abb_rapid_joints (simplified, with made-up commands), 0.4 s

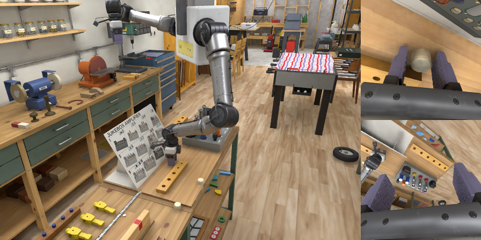R joints 106 45 -87 121 -73 97 -103, 415 -170 627, 0 0 -100, 0 -100 0, 94. L joints 5 35 -62 95 22 -67 27, 249 190 29, 0 0 -100, -50 -87 0, 40. Torso joints 660. Base. Camera 624 1345 808, -32 -86 -41, -93 36 -2
T_ROB_R: MoveAbsJ [105.8,45.2,-86.7,121.1,-72.9,96.5,-102.8], v10, fine, tool0;
T_ROB_R: g_MoveTo 94.0;
T_ROB_L: MoveAbsJ [4.9,34.9,-61.9,95.3,22.0,-67.2,26.9], v10, fine, tool0;
T_ROB_L: g_MoveTo 40.4;
Set_torso [659.7];
Set_base [0.0,0.0,0.0];

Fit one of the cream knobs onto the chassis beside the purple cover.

T_ROB_L: MoveAbsJ [5.5,35.2,-63.0,95.3,22.2,-66.9,27.7], v20, fine, tool0;
T_ROB_L: g_MoveTo 0.4;
Set_base [0.1,0.1,0.0];
